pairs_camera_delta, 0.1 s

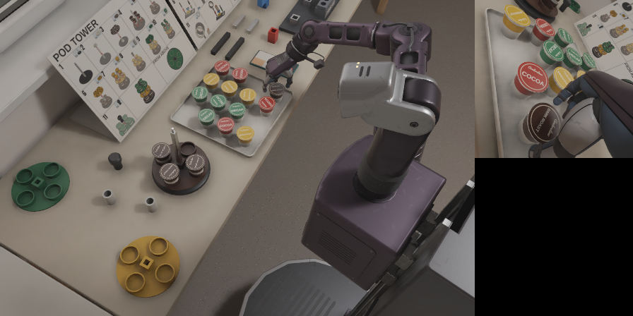R 117 -212 1276, 0 56 83, -97 21 -14, 39, tips 13 4 104, 12 75 105, 5 37 62, -8 34 56, -18 32 50. Base. Camera 999, 0 -55 -83

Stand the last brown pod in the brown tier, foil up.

position x=+0 y=+4 z=+7 rotation rx=+0.1 ry=+0.0 rz=+0.1 grip=+1 thumb thumb_x=+0 thumb_y=+0 thumb_z=+0 index index_x=+0 index_y=+0 index_z=+0 middle middle_x=+0 middle_y=+0 middle_z=+0 ring ring_x=+0 ring_y=+0 ring_z=+0 little little_x=+0 little_y=+0 little_z=+0 | base forward=+0 left=+0 turn_left=+0.0
